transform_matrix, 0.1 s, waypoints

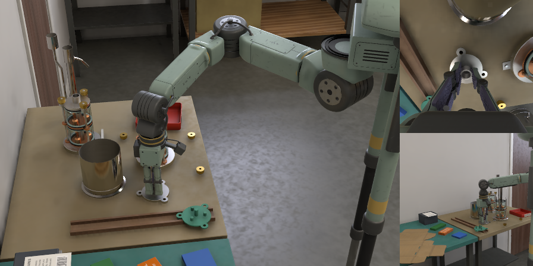R 675 164 30, 0 0 -100, 14 -99 0, 21. Base. Camera 267 1300 1026, 20 -80 -57, -97 -24 0
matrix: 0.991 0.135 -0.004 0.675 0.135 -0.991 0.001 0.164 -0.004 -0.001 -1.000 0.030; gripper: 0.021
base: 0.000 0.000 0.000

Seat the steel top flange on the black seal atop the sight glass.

matrix: 0.991 0.136 -0.002 0.675 0.136 -0.991 0.001 0.164 -0.002 -0.001 -1.000 0.060; gripper: 0.012
